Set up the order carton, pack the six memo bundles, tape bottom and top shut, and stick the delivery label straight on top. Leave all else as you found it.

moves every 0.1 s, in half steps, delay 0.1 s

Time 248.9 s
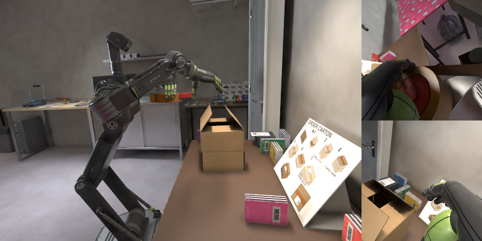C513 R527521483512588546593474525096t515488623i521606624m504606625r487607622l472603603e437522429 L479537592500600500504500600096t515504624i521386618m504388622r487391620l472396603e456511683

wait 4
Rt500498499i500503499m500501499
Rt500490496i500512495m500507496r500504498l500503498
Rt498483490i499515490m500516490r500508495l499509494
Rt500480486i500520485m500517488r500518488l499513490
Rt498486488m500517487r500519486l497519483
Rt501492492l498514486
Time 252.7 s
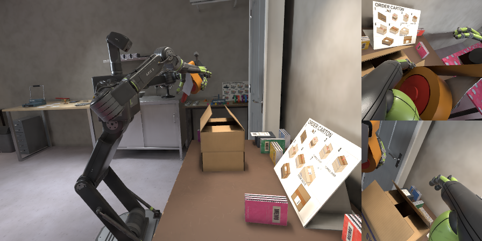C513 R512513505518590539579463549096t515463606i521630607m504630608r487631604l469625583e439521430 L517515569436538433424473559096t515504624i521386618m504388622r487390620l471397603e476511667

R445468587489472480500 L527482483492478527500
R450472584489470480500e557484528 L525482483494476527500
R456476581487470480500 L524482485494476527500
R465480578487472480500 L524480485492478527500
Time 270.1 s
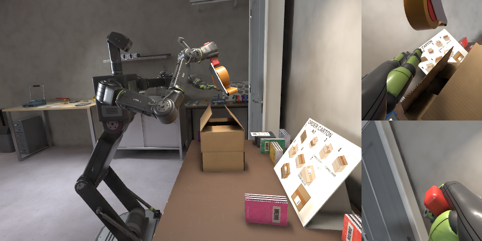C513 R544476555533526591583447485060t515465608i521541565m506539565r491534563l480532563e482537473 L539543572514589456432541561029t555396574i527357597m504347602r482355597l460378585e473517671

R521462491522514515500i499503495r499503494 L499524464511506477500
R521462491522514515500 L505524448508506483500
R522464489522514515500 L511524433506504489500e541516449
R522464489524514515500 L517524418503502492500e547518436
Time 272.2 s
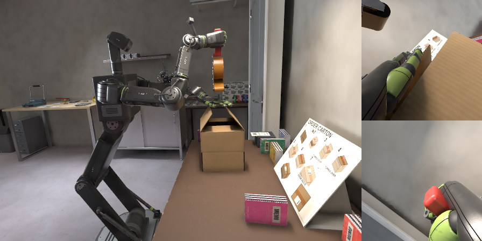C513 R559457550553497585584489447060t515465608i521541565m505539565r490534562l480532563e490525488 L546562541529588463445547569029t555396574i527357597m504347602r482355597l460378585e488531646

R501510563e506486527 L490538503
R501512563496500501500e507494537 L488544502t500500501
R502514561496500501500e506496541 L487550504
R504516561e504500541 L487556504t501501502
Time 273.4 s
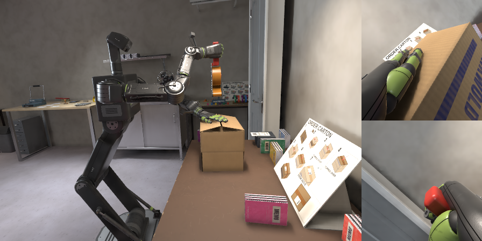C513 R562470590553502585584487448060t515465608i521541565m505539565r490534562l480532563e492521508 L540585541530588462446548569032t556396573i525352591m505345600r483354596l460377584e483547646

R499522548498500502500e500468514 L494532503507498505500i501506507m498506506r499501502l500501502
R501534565e496464526 Lt502501502i501506507l500501501
R504544573e495466538 L498522502t500501502i501505505m498505505
R503560565498500502500e495474536 Lm498505505r500503503l500500499
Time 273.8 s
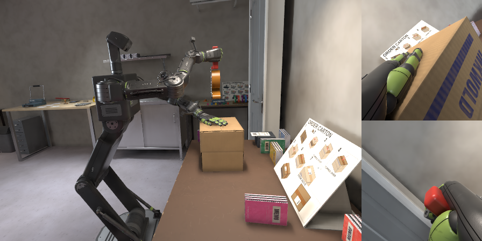C513 R562475601553503585584486448060t515465608i521541565m505539565r490534562l480532563e492514512 L539587541528589463445546569029t556396574i525357597m505347602r482355597l460377586e482548646

R502568547e496494526 Lt499500501i502504504
R503586523e499528510 Lt498500501i502503503m498505506
R499596506e500552500 Li502503503r501500500
R497598495e499556490 Li503503503m498505505r500501500
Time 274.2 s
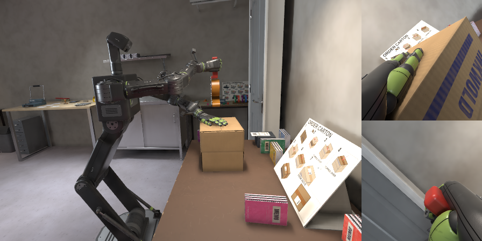C513 R564492613553503585584486448060t515465608i521541565m505539565r490534562l480532563e491515518 L539587541529589463445546569029t557396574i525357597m504347602r482355598l460377585e482548646

R497602494e497558492 Lm498504504
R497600494e493562493 Li502502503
R497594495e492556499 Li502502503r500502502
R497556495e494534499
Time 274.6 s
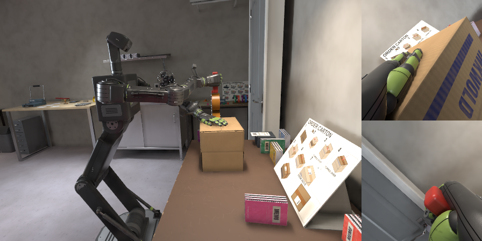C513 R564511612553503585584486448060t515465608i521541565m505539565r490534562l480532563e490528516 L539587541528589463445546569029t555396574i526357597m504347602r482356597l460377585e482548646

R498516498e498510502 Li502502502
R498496498e500496500 Lr501502502
Re500496500 Lm498503504
Lr501502503
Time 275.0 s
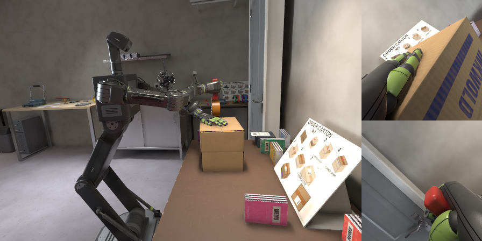C513 R563522612553503585584486448060t515465608i521541565m505539565r490534562l480532563e489533516 L539587541528589463445546569029t555396574i527357597m504347602r482356597l460377585e482548646

hold
R497496494 Lt500500501m498503503
R495496475 Lr500500501
R494498455500498500500
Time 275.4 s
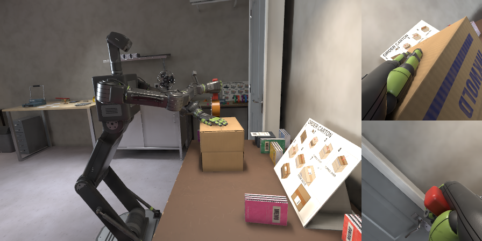C513 R563522612553503585584486448060t515465608i521541565m505539565r490534562l480532563e489533515 L539587541528589463445546569029t555396574i527357597m504347602r483355598l460377585e482548646

R495498451 Lt500501501i501502501
R494498457e496520459 Lt500501501r501503503
R496498459e493530467 L497522504t500500501i501502502r501504504
R498498457i500502499m500501499r499504497e491530466 Li501502502
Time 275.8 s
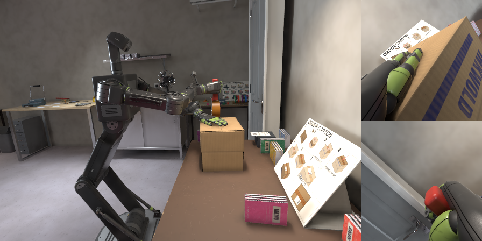C513 R562522604552502585585487448060t515465608i521541564m505539565r491533562l480532563e489537506 L539587541528589464445546569029t555396574i527357597m504347602r482355597l460377585e482548646

R498498453i499503498m500503498e491524464 Lr499501501
R498498455i499504498m500504497r499503496e491518464 Lt500501501i500503503
R500500470t500499499r499502494 Lt499500501i500503504m499504504r500501501
R500500484m500503495r499501492 Lr500501501
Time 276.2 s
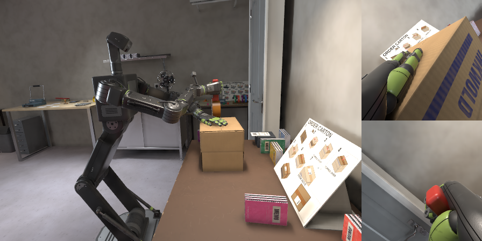C513 R561521596552498585585489448060t515465608i520541565m506539567r491533566l481532566e486545501 L539587541528589464445546569029t556396574i527357597m504346602r482355597l460377585e482548646

Ri500503496m499502494r499501491
Li500502503
R501498490 Lt500501502
R501480490
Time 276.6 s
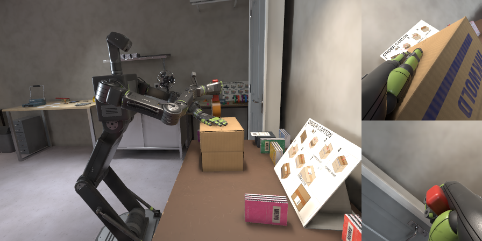C513 R561521595552497585585490448061t515464607i520541565m506539566r491532565l481531566e486546501 L539587541528589464445546569029t556396574i527357597m504347602r482355597l460377585e482548646

R501458490 Li500502502
R501448490e518446486 Lt501501501
R501450492e518444488 Li500502502r500502502
R501454494i501501498m500503497e515448492 Li500502501
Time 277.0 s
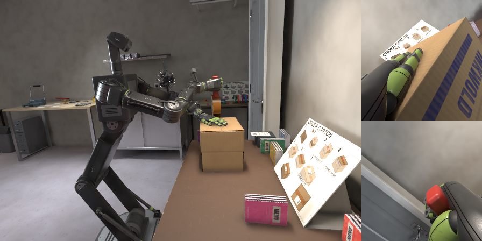C513 R561514595552497585584490447061t515464607i520541565m505538566r491532564l481531566e487542501 L539587541528589464445546569030t556396574i527356597m504347602r482355597l460377585e482548646

R500456498i501502497m500504496e515448496 Li500502502m500503504
R502462500i502503496e512452498 Lt500501501i500503502
R502466500i501503496e510458499 Li500503503
R500464498488498502500i500503496m499503495e509460495
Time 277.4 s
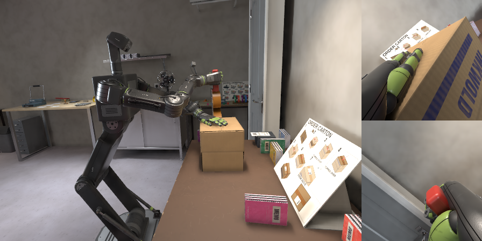C513 R562506596552497585584489448061t515464607i521541565m506539566r491532564l481531565e489536502 L539587541528589464445546569030t556396574i527357597m504346602r482355597l460377585e483548646

R501470496i499503496e508466499 Li499504504
R499484496494500501500e505478497 Lt500501501
R496502497496500499500i500502498m500502498r499502494e501496496 Lt499500501
R499512496i500503498m501503498r499502493e499506496 Lm499503503
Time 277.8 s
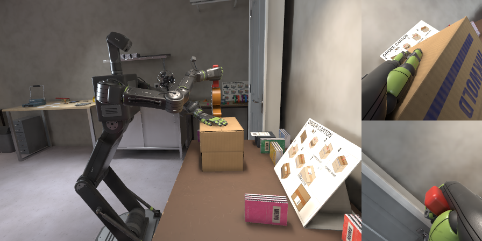C513 R562501595552500585585488448061t515464607i520541565m505539565r491533562l480532563e490532502 L539587541528589463445546570029t555396574i527358597m505347602r483355597l460377585e482548646

R499512492i501503497m501504497e497510494 Lt499500501
R497512492m501504497e497510494 Lt501501501i499503504m499502502
R497514494502500502500i501503496m501504496r499502492e497510494 Li499503504m499503502
R499510496502500502500i500502495e499506496
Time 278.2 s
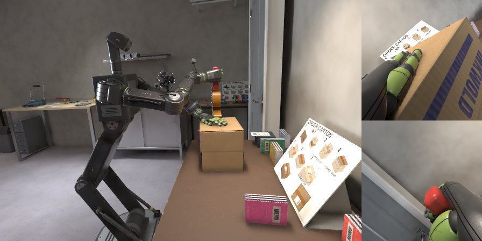C513 R562504595552501585585487448062t515464607i521541565m506540565r490532562l480532563e490534501 L539587541528589463445546569029t554396575i527357597m504347602r483355597l460377585e482548646

Re498506498 Li499502503
hold
Lt502501501i498502502m499502502
R503508494 L502520502
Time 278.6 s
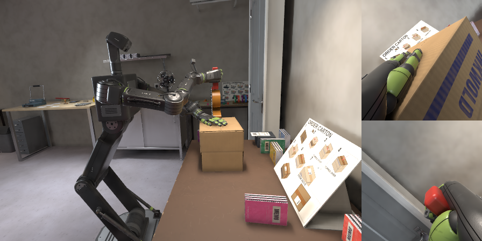C513 R561504595552502585585487449061t515464607i520541565m506540565r490532561l480532563e490534501 L539587541528589463445546570029t555396574i527357597m504347601r483355597l460377585e482548646

R501504478506500501500e496512485 L502512502506498503500m499501502
R497500461510500499500e494516471 L499500504
R496498453510502499500e491520464 L495490503t501501501m500502503
R494498453510502499500e491518464 L485482504m500503504
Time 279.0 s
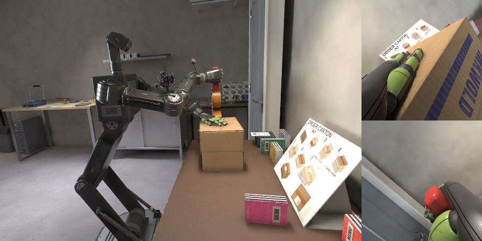C513 R561503590552499585585488448061t515464607i520541565m506540565r490532561l480532563e489535497 L539587542528589465444545570030t556397575i526357597m504347602r482355598l460377585e483547646

R493498451512500500500e487522462 L454482512504500503500t499500500i500501502r500500501
R491498448512500500500e483534465 L423484518504500503500t499499499i501499499m501499499r500499499
R491498446512500500500e480544471 L406488519506500503500i501498498m501498497
R493500447512500500500e477550475 L407494517505500505500r500498497
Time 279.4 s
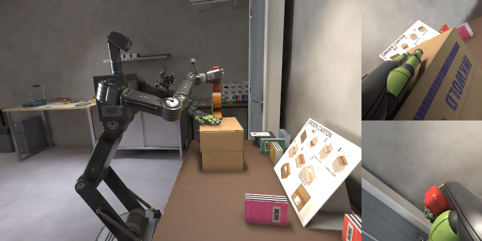C513 R560502579552494585585491447061t515464607i520541565m506540565r490532561l480532563e487538490 L527584545526591467443542571028t556397575i526358599m504349604r482356599l460377585e480547651

R497500449512500500500e476550481 L434498513r500497497
R499502451512500500500e477548489 L463504507502500502500r500497497
R498502455512502500500 L482510501
R496504457510502499500 L494512499r500498498
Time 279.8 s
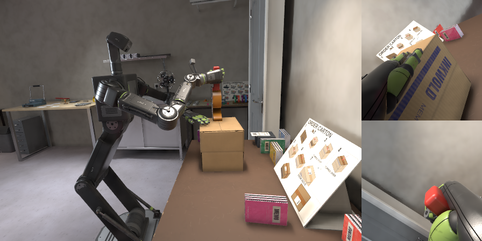C513 R559501569552487584585495447061t515464607i520541564m506540565r490532561l480532563e483547485 L515584548525592469443540572029t556396574i526357597m505347602r482355598l460377585e476550656

R496504457510500499500e477538491 L498512498
R496504459510500499500 L498512498
R496504457510500499500 L498514500i501500500m500501502r500500499
R497506451510500499500 L498516500m500501502r500501501
